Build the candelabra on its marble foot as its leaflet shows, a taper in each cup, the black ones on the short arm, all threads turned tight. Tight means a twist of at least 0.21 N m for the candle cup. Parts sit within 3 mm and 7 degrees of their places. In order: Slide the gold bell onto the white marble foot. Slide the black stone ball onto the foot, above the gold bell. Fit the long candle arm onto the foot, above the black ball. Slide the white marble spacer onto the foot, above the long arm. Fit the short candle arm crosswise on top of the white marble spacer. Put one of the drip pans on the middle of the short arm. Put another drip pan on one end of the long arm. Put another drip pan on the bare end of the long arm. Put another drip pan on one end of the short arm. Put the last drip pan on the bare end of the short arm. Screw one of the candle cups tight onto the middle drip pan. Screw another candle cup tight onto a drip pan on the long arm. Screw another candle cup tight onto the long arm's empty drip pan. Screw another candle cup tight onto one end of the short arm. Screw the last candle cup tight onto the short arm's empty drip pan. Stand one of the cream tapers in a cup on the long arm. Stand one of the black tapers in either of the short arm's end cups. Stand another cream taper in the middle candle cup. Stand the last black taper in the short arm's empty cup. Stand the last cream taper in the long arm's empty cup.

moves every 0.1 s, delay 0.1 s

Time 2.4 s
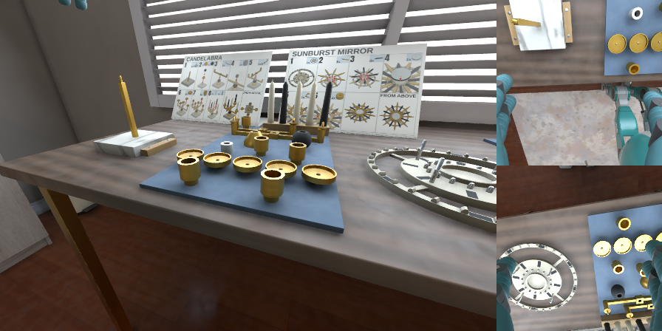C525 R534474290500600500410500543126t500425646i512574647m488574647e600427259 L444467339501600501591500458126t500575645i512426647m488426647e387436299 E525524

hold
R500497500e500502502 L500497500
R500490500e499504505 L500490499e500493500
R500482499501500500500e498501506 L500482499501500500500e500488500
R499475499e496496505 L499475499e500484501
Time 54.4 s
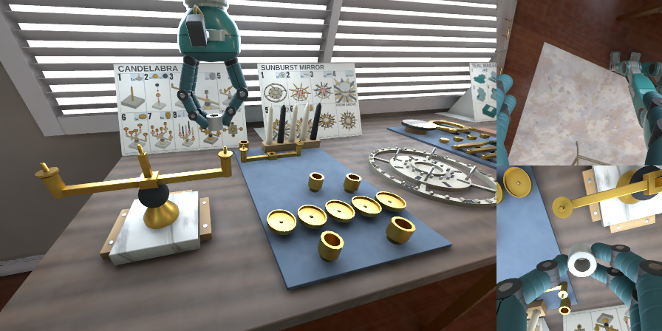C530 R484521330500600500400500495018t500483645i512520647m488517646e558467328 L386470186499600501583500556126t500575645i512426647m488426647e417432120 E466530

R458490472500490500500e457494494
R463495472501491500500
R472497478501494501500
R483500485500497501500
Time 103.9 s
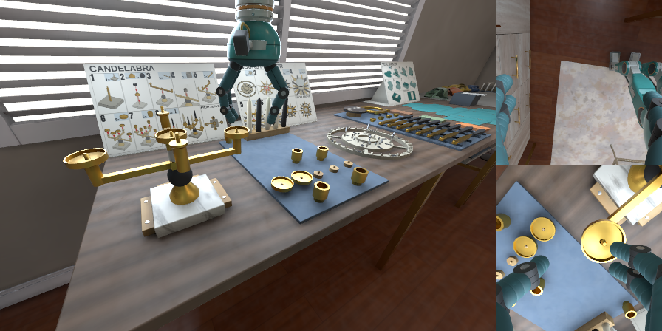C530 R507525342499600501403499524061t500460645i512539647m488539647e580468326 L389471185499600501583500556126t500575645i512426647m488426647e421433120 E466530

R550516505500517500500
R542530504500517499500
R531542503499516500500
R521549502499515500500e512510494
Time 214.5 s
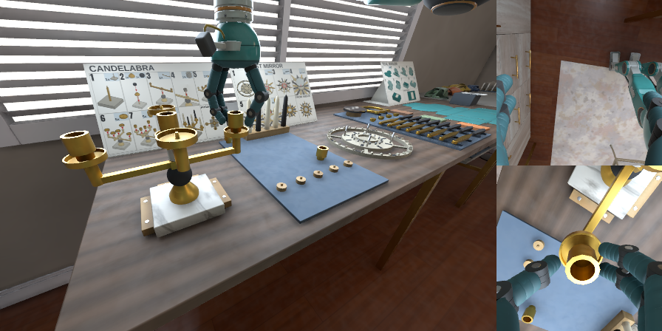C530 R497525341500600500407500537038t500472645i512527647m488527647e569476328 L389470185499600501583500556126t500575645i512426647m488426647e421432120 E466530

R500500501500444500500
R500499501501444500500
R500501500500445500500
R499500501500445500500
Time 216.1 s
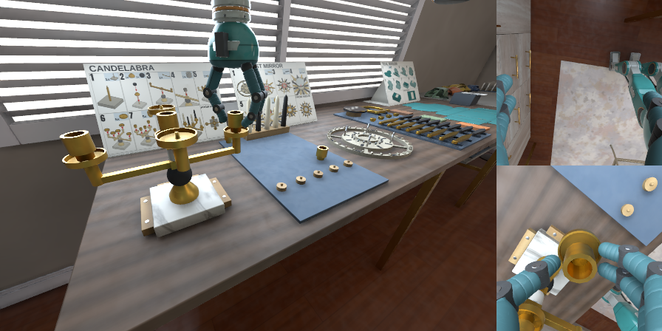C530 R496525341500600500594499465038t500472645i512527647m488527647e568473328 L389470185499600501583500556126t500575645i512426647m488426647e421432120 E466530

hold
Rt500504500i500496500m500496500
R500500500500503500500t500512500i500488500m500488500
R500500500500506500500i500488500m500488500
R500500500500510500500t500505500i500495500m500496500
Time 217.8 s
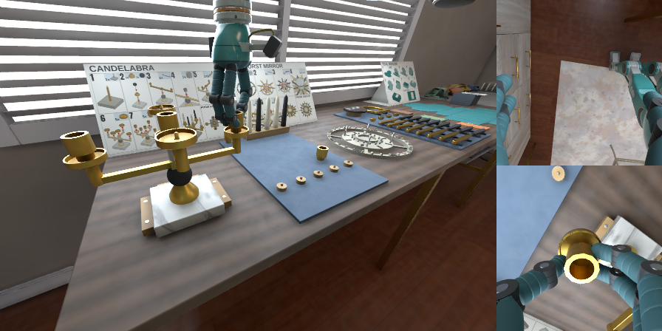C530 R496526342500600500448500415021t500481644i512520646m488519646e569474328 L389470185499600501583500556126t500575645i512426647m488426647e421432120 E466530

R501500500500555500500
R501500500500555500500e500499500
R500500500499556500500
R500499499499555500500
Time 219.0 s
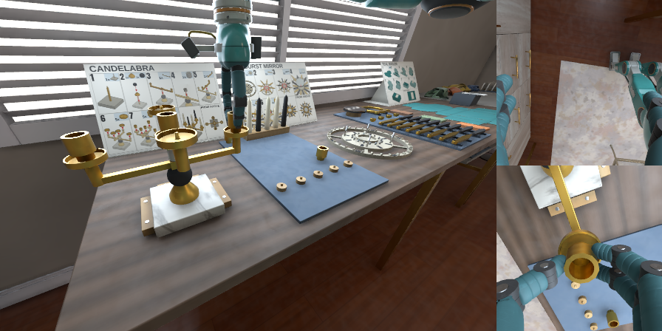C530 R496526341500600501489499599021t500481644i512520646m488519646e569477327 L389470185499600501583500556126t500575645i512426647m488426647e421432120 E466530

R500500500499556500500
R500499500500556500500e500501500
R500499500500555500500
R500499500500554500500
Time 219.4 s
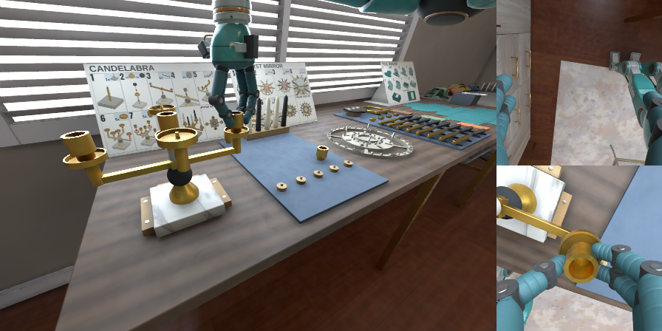C530 R496526341500600500566500575021t500481644i512520646m488519646e568479327 L389470185499600501583500556126t500575645i512426647m488426647e421432120 E466530

R500499500500550500500
R500499501500532500500
R501499501499512500500
hold
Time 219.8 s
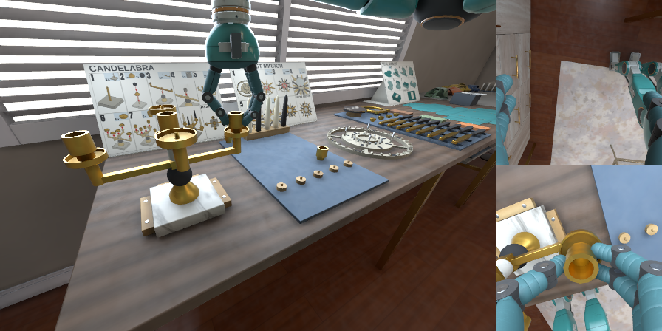C530 R496526341501600500598499517021t500481644i512520646m488519646e567480327 L389470185499600501583500556126t500575645i512426647m488426647e421432120 E466530

hold
R501499500500496500500t500522490i500482493m500483494
R500499500501493500500t500508497i500494498m500494498
R500500500500490500500t500499500i500501500m500501500
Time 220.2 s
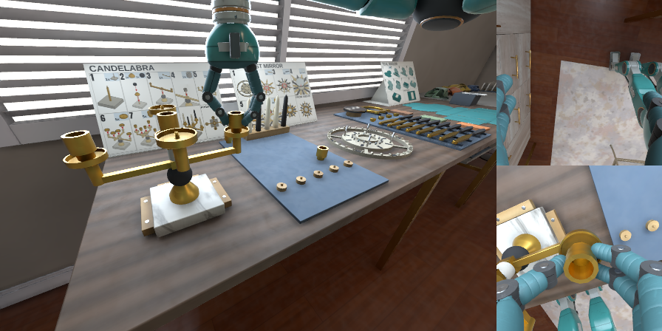C530 R496526341501600500599499517021t500480644i512520646m488519646e567480327 L389470185499600501583500556126t500575645i512426647m488426647e421432120 E466530

R500500500500486501500t500498500i500502500m500502500
R500500500500477501500t500498500i500503500m500503500
R500500500500467500500t500497500i500504500m500504500
R500500499500457500500t500495500i500504500m500505500e501494501
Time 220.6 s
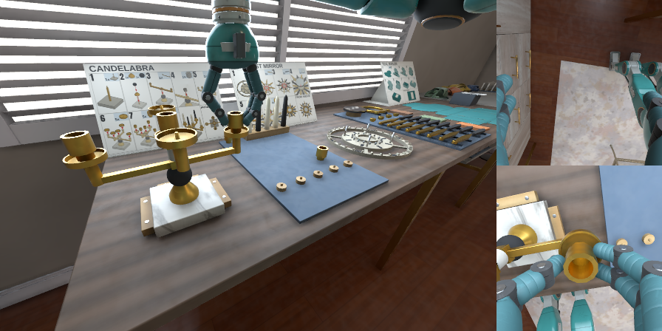C530 R496526341500600500592500539027t500478645i512522646m488521646e568480327 L389470185499600501583500556126t500575645i512426647m488426647e421432120 E466530

R500500499500450500500m500505500
R501499500500446500500i500502500
R500500499500445500500
R500500499500445500500t500499501m500501501
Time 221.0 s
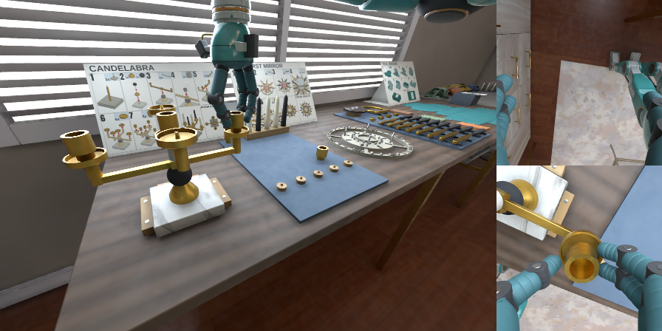C530 R496526341501600500544500590036t500473645i512526646m488526646e568478327 L389470185499600501583500556126t500575645i512426647m488426647e421432120 E466530

R501500500500445500500
R501500501500445501500e503494500
R501500500500445501500
R501499500500445500500
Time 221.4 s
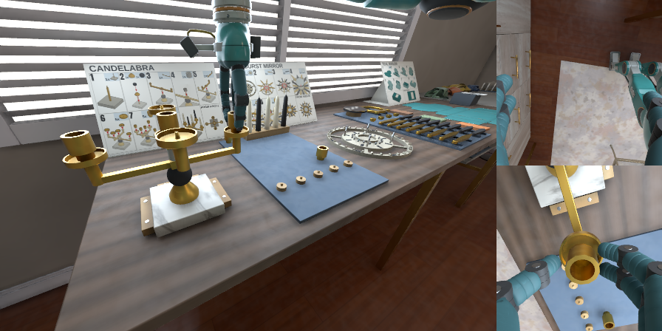C530 R496526341500600500464500593038t500472646i512526646m488527647e569477327 L389470185499600501583500556126t500575645i512426647m488426647e421432120 E466530

R500501500500445500500
R500500501500444500500
R501500501500445500500
R500499501500445500500
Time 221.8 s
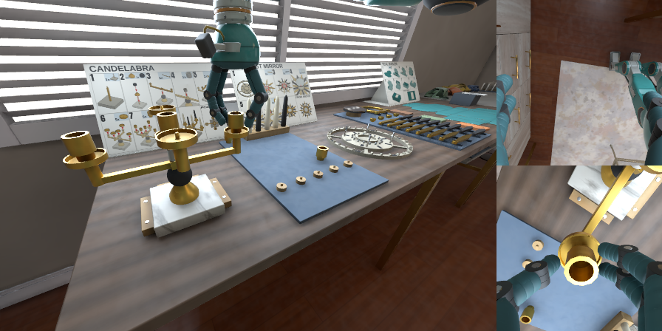C530 R496526341500600500407500536038t500472646i512526646m488527647e569476327 L389470185499600501583500556126t500575645i512426647m488426647e421433120 E466530

R500500501500445500500
R499500501501444500500e501495500
R499500501500445501500
R500499500500445500500
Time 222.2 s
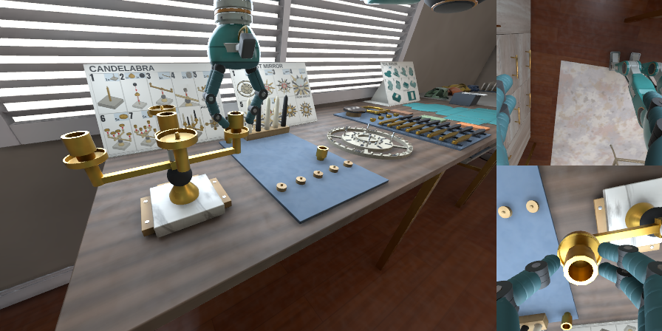C530 R496526342500600500410500456038t500472646i512526646m488527647e569475328 L389470185499600501583500556126t500575645i512426647m488426647e421432120 E466530

R500501500500445500500
R499500501500445500500
R499500501500445500500
R499500500500445501500
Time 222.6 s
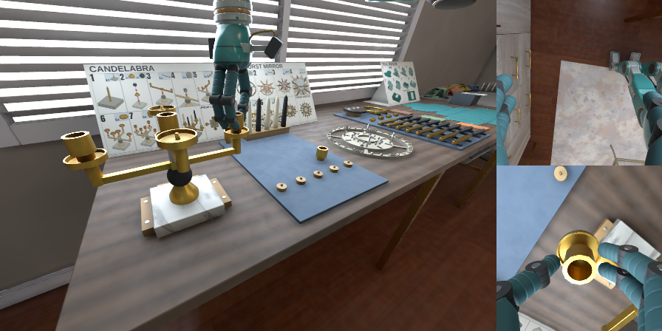C530 R496526342500600499471499404038t500472646i512526646m488527647e569474328 L389471185499600501583500556126t500575645i512426647m488426647e421433120 E466530

R499500500500446501500e500495501
R499500500501449500500
R500499499501456500500
R500499499500468500500
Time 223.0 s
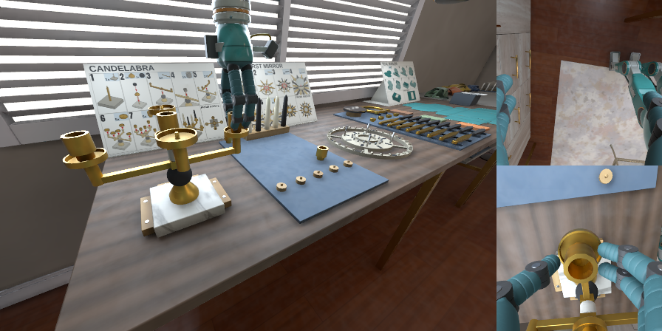C530 R496526342500600500549500413038t500472646i512526646m488527647e568473328 L389470185499600501583500556126t500575645i512426647m488426647e421432120 E466530

R500500500500480500500
R500500500500491500500
R500500500
R500500500500500500500
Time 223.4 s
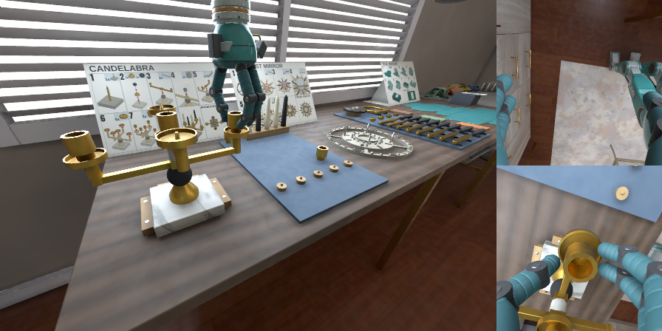C530 R496526342500600500575500434038t500472646i512526646m488527647e568473328 L389470185499600501583500556126t500575645i512426647m488426647e421432120 E466530

hold
Rt500505500i500496501m500495500
R500500500500504500500t500513500i500489501m500487500
R500500500500507500500t500513500i500488500m500487500
R500500500500510500500t500504499i500496499m500496499
R500500500500515500500t500513493i500490495m500491495
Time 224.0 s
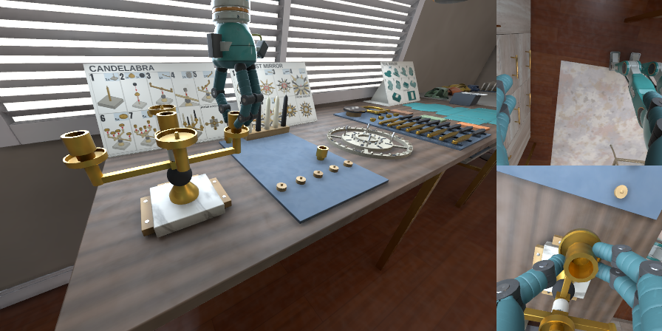C530 R496526342500600500572500430024t500479647i512521648m488520648e568473328 L389470185499600501583500556126t500575645i512426647m488426647e421432120 E466530

R500501501500523500500t500525487i500481491m500482491
R500500501500532500500t500530484i500477490m500478490
R501500501500542500500
R501500500500551500500t500529485i500476490m500477491
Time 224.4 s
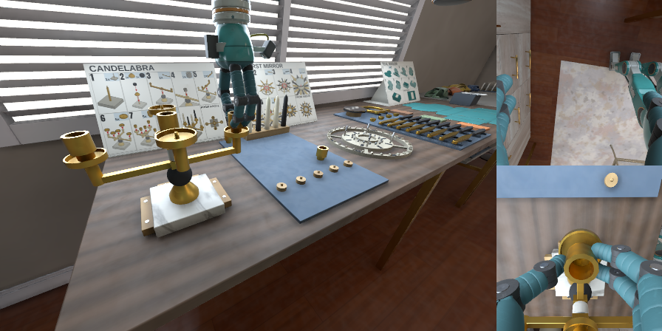C530 R496526342500600500544500410021t500481645i512520646m488519646e568473328 L389470185499600501583500556126t500575645i512426647m488426647e421432120 E466530

R501499500500554500500e501498500
R500499501500555500500
R500500501500556500500
R500500500500555500500
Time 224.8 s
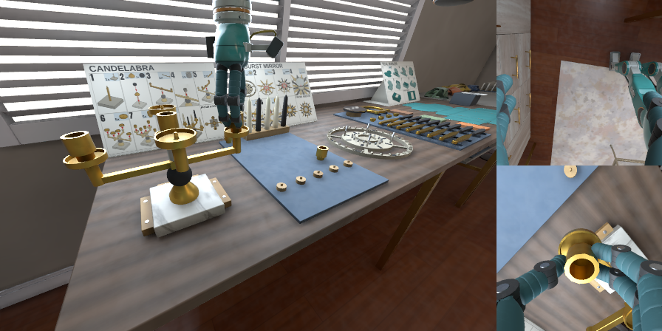C530 R496526342500600500468500405021t500481644i512520646m488519646e569474328 L389470185499600501583500556126t500575645i512426647m488426647e421432120 E466530

R500500500500555500500
R501500500500555500500
R501500500500555500500e501500500
R500500499499555500500
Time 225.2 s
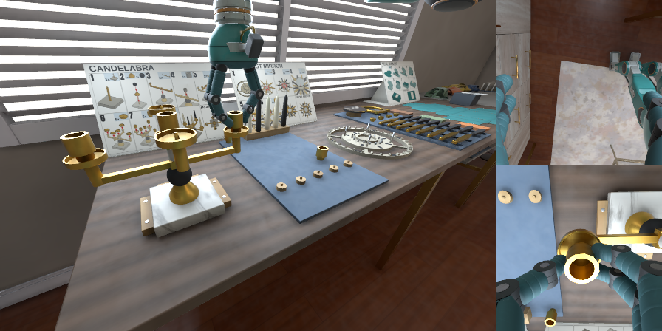C530 R496526342500600500409500460021t500481644i512520646m488519646e569475328 L389470185499600501583500556126t500575645i512426647m488426647e421432120 E466530

R500500499499556500500
R500500499500556500500
R500500499500555500500
R500500499500555500500
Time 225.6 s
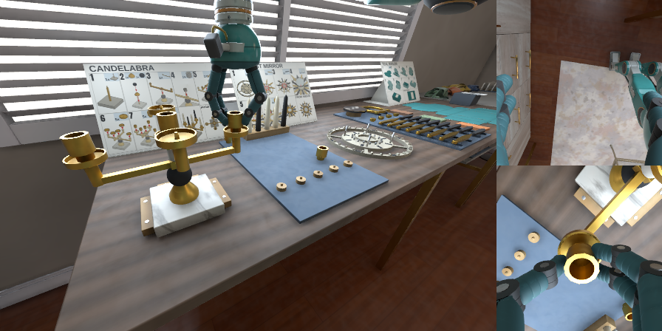C530 R496526342500600500408500540021t500481644i512520646m488519646e569476328 L389470185499600501583500556126t500575645i512426647m488426647e421432120 E466530

R500500500500555500500e499499500
R500500500499553500500
R500499500499546500500
R500500500500538500500
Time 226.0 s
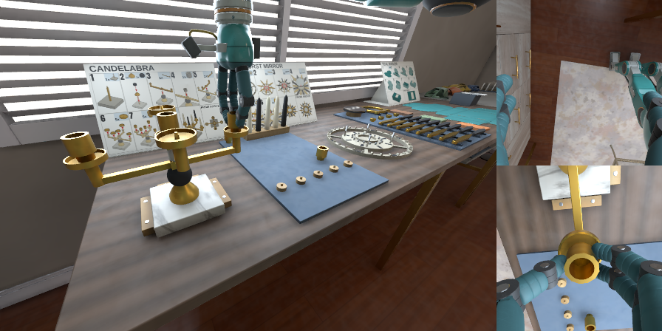C530 R496526341500600500466499594021t500481644i512520646m488519646e569476327 L389470185499600501583500556126t500575645i512426647m488426647e421432120 E466530

R500500500500529500500
R500500500500524500500
R500499500500521500500
R500499500500521500500
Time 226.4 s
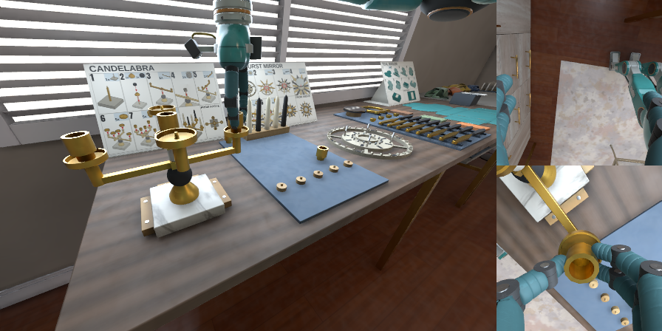C530 R496526341500600501513499599021t500481644i512520646m488519646e569478327 L389470185499600501583500556126t500575645i512426647m488426647e421432120 E466530

R500500500499521500500
R500500500499521500500
R500499500500521500500
R500499500500520500500
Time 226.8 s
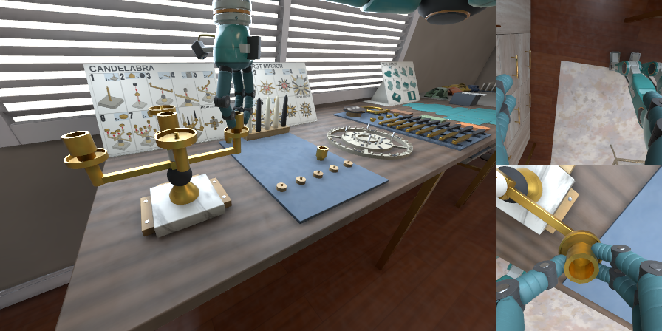C530 R496526341500600500543500590021t500481644i512520646m488519646e568478327 L389470185499600501583500556126t500575645i512426647m488426647e421432120 E466530

R500499501500515500500
R500500501500510500500
R500500501500508500500
R500499501500507500500
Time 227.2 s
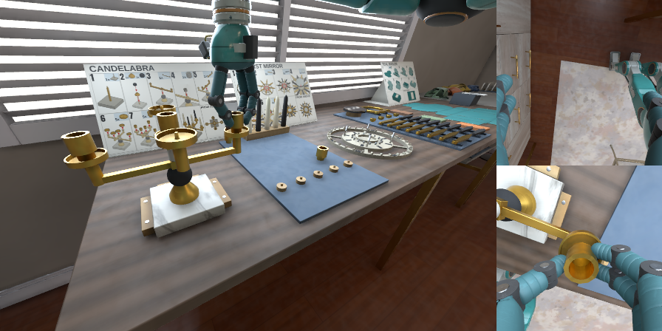C530 R496526341500600500562500579021t500481644i512520646m488519646e568479327 L389470185499600501583500556126t500575645i512426647m488426647e421432120 E466530

R500499501500507500500
R500499501500508500500
R501500501500508500500
R501500501500508500500e502497500
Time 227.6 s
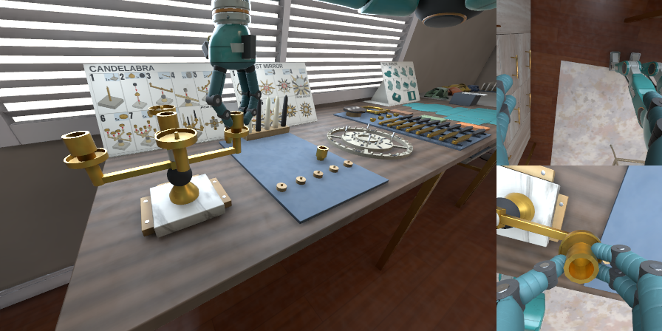C530 R496526341501600500569499572021t500481645i512520646m488519646e568479327 L389470185499600501583500556126t500575645i512426647m488426647e421432120 E466530

R500499501500508500500
R500500500500499500500
hold
hold
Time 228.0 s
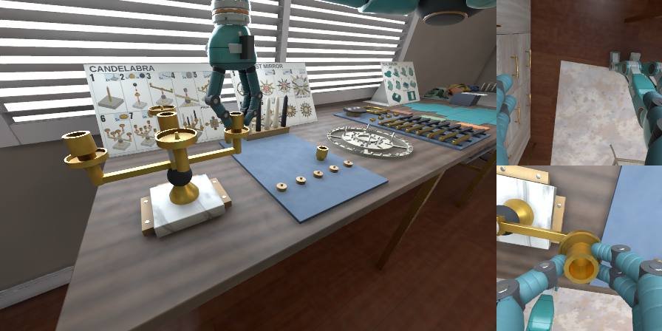C530 R496526341501600500573499568021t500481644i512520646m488519646e568479327 L389470185499600501583500556126t500575645i512426647m488426647e421433120 E466530

hold
hold
R500500501500497500500t500525488i500480492m500480492
R500500501500494500500t500511496i500491497m500491497
R500498501500499500500t500499500i500501500m500501500
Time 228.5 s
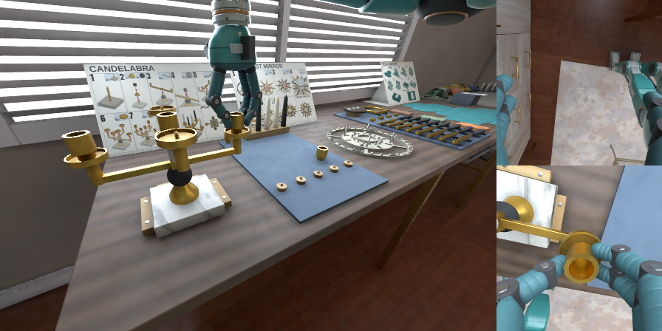C530 R496526341501600500571499570021t500481644i512520646m488519646e568479327 L389470185499600501583500556126t500575645i512426647m488426647e421433120 E466530

R500496500500505500500t500498500i500502500m500502500
R500491500500505500500t500498500i500503500m500503500
R500484500t500498500i500504500m500504500
R500475500500496500500t500494500i500507500m500507500
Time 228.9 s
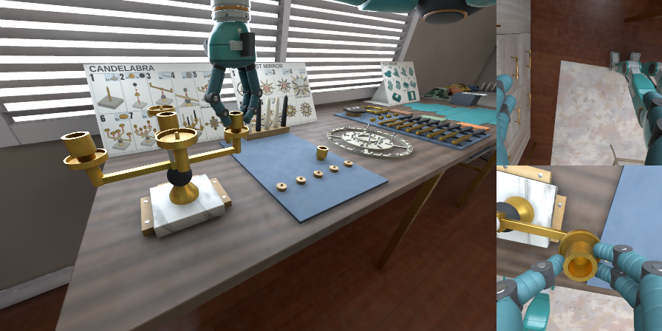C530 R496525341501600500572499569027t500477645i512522646m488521646e567478327 L389470185499600501583500556126t500575645i512426647m488426647e421433120 E466530

R503472501500491500500t500494500i500505500e502478502
R513482507500486500500t500495500e513479500
R524498514500483500500
R532512518499483500500
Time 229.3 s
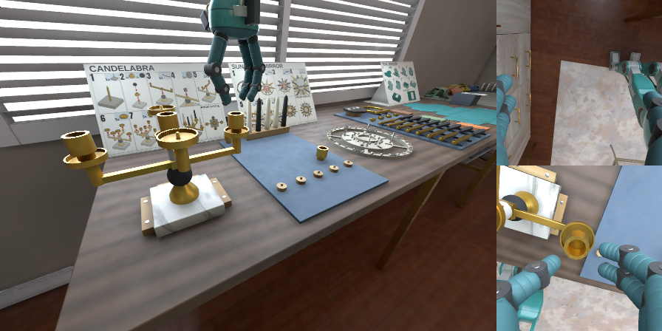C530 R498515342501600501564499577039t500472645i512528646m488527646e569470328 L389470185499600501583500556126t500575645i512426647m488426647e421432120 E466530

R537519520499483500500m500501500
R538521521500482501500
R538521522500482501500
R538521521500482500500
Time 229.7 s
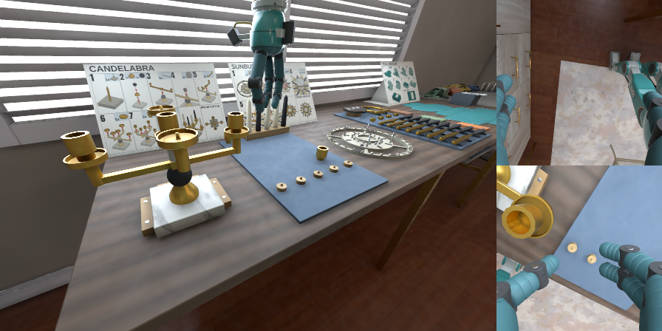C530 R513522351500600500541500591040t500471645i512528646m488528646e582471325 L389470185499600501583500556126t500575645i512426647m488426647e421433120 E466530

R537522521500482500500
R537522521501482500500
R537521522501482500500
R538521522500482500500
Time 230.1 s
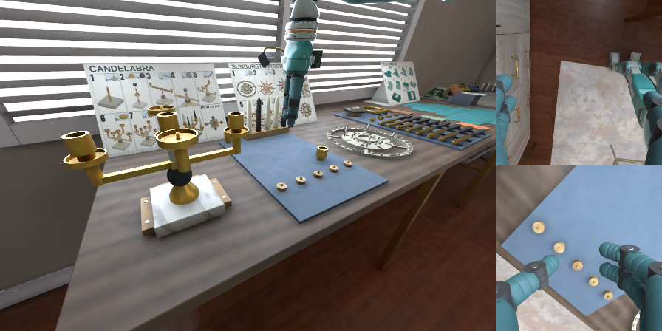C530 R530531360500600500515500599040t500471645i512528646m488528646e593472321 L389470185499600501583500556126t500575645i512426647m488426647e421433120 E466530

R538521521500483500500
R538522521500482500500
R537522521500482500500
R532524518501483500500
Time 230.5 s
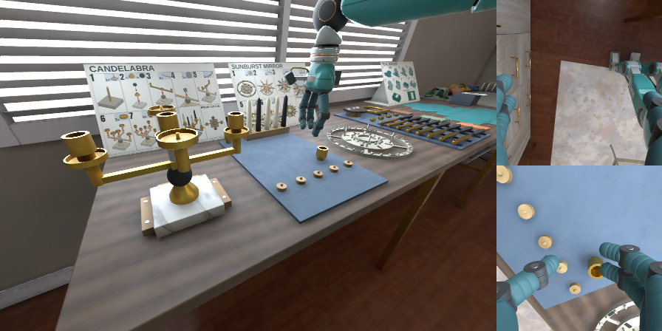C530 R547540369500600499488501599040t500471645i512528646m488529646e599474318 L389470185499600501583500556126t500575645i512426647m488426647e421433120 E466530

R525524514501485501500
R517521509500488500500
R509515505500493500500
R503508502501497500500
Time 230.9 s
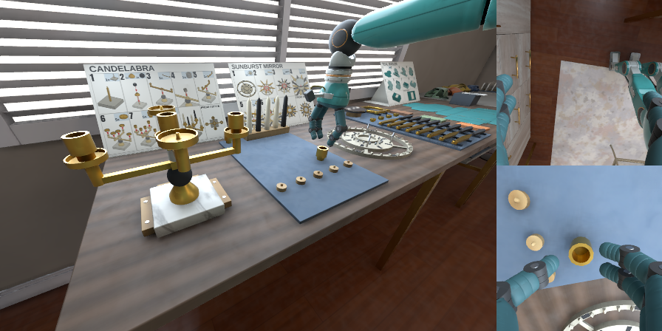C530 R558550376500600499467501594040t500471645i512528646m488529646e601477317 L389470185499600501583500556126t500575645i512426647m488426647e421433120 E466530

hold
hold
R500507499
R500514499500499500500
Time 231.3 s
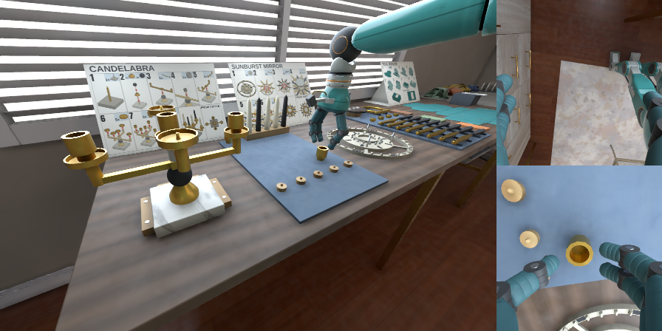C530 R559552376500600500464500593040t500471645i512528646m488529646e601478317 L389470185499600501583500556126t500575645i512426647m488426647e421433120 E466530

R500517499
R500515499
R500509499
R500503500
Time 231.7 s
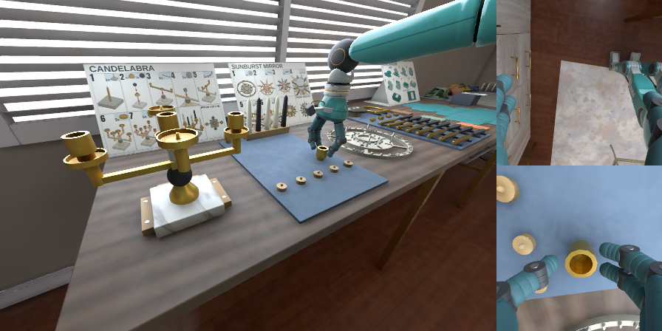C530 R559559376500600500463500593040t500471645i512528646m488529646e600481317 L389470185499600501583500556126t500575645i512426647m488426647e421433120 E466530

hold
hold
Rt500503500i500496500m500496500
Rt500511500i500488500m500489500
Rt500511500m500489500
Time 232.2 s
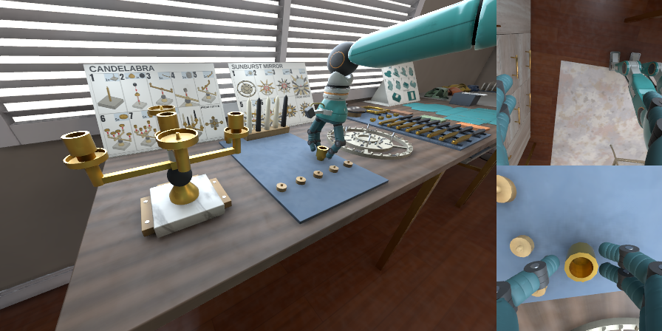C530 R559559376500600500463500593037t500472645i512526646m488527646e600482317 L389470185499600501583500556126t500575645i512426647m488426647e421433120 E466530

Rt500511500i500489500m500489500
Rt500505499i500497499m500497499
Rt500516493i500488495m500489495
Rt500527486i500479490m500480491
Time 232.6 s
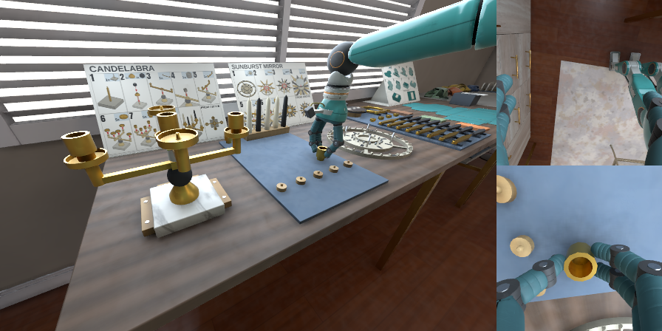C530 R559559376500600500463500593024t500479646i512520647m488521647e600482317 L389470185499600501583500556126t500575645i512426647m488426647e421433120 E466530

Rt500529484i500477489m500478490
R500499500t500530484i500475489m500476490
R500494500500499500500t500529485m500475490
R500487500500497500500
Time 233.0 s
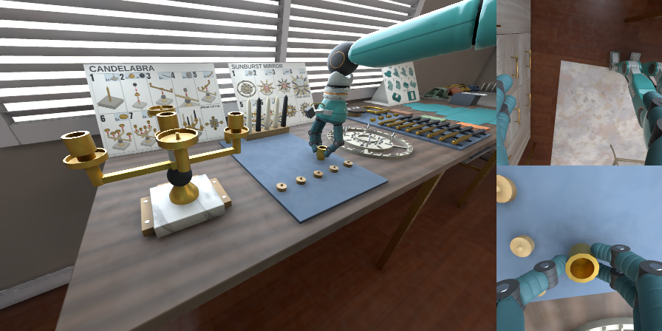C530 R559559376500600500463500593021t500481644i512519646m488520646e600482317 L389470185499600501583500556126t500575645i512426647m488426647e421433120 E466530

R499479500500492500500
R498475498500486500500
R493475494500483500500
R487479489500481500500
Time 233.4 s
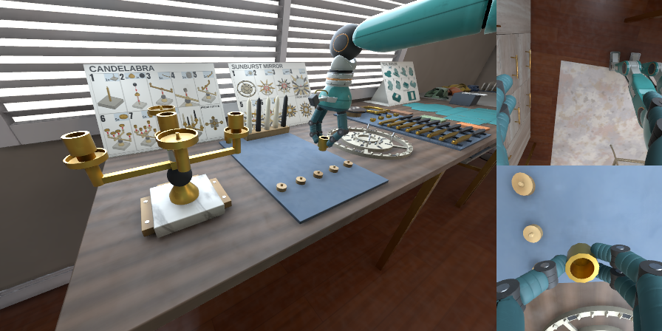C530 R558550375500600500449500586021t500481644i512519646m488520646e601478316 L389470185499600501583500556126t500575645i512426647m488426647e421433120 E466530

R482483485500481500500
R478486482500481500500
R477486481500481500500e498492502
R477486481500481500500
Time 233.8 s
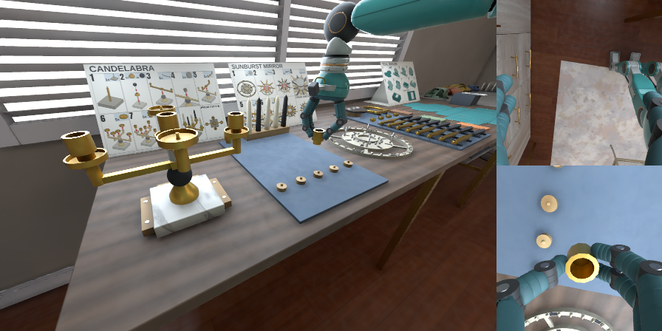C530 R550543368500600500427500568021t500481644i512519646m488520646e602474316 L389470185499600501583500556126t500575645i512426647m488426647e421433120 E466530

R478486481500481500500
R477487481499481500500
R477487481499481500500
R477487481500481500500
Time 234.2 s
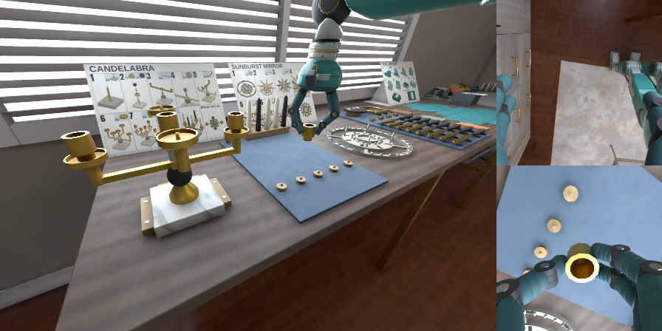C530 R540537360500600500410500545021t500481644i512519646m488520646e601472317 L389470185499600501583500556126t500575645i512426647m488426647e421433120 E466530

R477486481500481500500
R477486481500481500500
R477486481500481500500
R478487482500481500500
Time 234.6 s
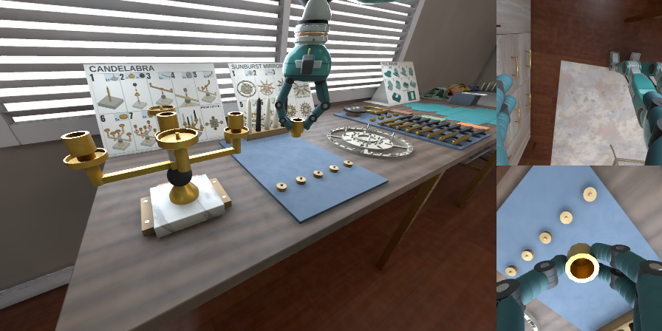C530 R530531352500600501401500517021t500481644i512519646m488520646e597472319 L389470185499600501583500556126t500575645i512426647m488426647e421433120 E466530

R477486481499481500500
R477487481499481500500
R477486481500481500500
R477486481500481500500
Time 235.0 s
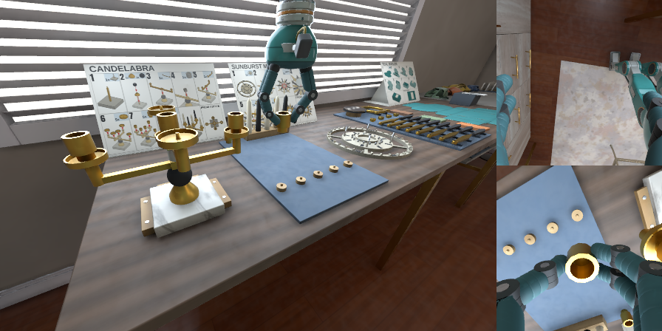C530 R520525343500600500401500488021t500481644i512519646m488520646e592472322 L389470185499600501583500556126t500575645i512426647m488426647e421433120 E466530

R477487481500481500500
R477487481500481500500e481496507
R478486481500481500500
R478486481500481500500
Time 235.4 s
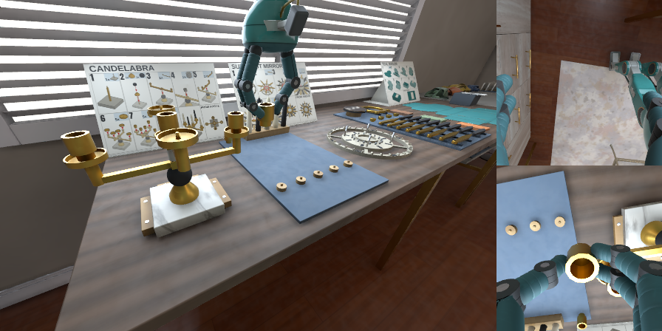C530 R510519335500600501408501460021t500481644i512519646m488520646e584471325 L389470185499600501583500556126t500575645i512426647m488426647e421432120 E466530

R478486481499481500500
R477487481499481500500
R477487482500481500500e477489504
R477487482500481500500e477485503
